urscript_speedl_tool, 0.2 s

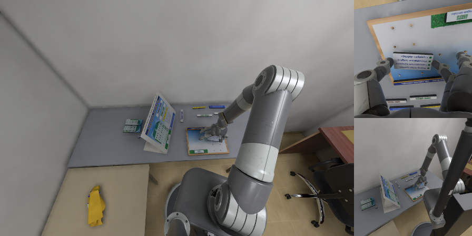R 297 915 433, 0 100 0, -99 0 13, 98, tips 0 -62 176, 30 110 167, 0 59 178, -30 111 167. Base. Camera 989, 0 83 56, 100 0 0

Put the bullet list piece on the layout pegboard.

speedl(in_tool([0.115, -0.095, 0.030, -0.01, -0.01, -0.63]), a=5)
rq_move(114)
set_thumb([0.000, 0.000, 0.000])
set_index([0.000, 0.000, 0.000])
set_middle([0.000, 0.000, 0.000])
set_ring([0.000, 0.000, 0.000])
set_base([0.000, 0.000, 0.00])
